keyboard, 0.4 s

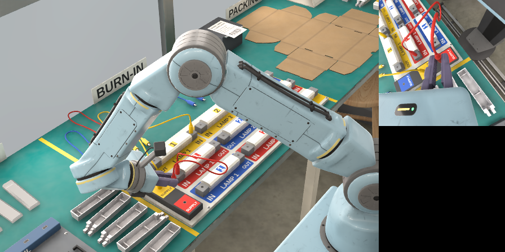R -72 835 887, 77 51 37, 44 0 -90, 10. Base. Camera 1750, -2 61 79, 100 4 0

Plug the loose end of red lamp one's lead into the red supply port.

> d2 f38 s8 i1 q3 l2 x10
